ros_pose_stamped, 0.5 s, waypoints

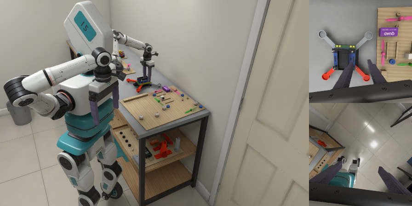R 318 -194 403, 0 0 -100, 0 -100 0, 128. L 22 713 98, 0 0 -100, 92 -39 0, 50. Base. Camera 881 -875 1020, -37 75 -54, 89 46 3
right_pose: {position: {x: 0.3178, y: -0.1937, z: 0.4030}, orientation: {x: 1.000, y: 0.000, z: 0.000, w: 0.000}}
right_gripper: {position: 0.1280}
left_pose: {position: {x: 0.0220, y: 0.7131, z: 0.0976}, orientation: {x: -0.835, y: -0.550, z: 0.000, w: 0.003}}
left_gripper: {position: 0.0500}
base: {forward: 0.0000, left: 0.0000, turn_left: 0.000}

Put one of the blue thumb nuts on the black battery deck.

right_pose: {position: {x: 0.3179, y: -0.1936, z: 0.4031}, orientation: {x: 1.000, y: 0.000, z: 0.000, w: 0.000}}
left_pose: {position: {x: 0.1421, y: 0.6206, z: 0.0504}, orientation: {x: -0.704, y: -0.710, z: -0.001, w: 0.002}}
base: {forward: 0.0001, left: 0.0000, turn_left: 0.000}
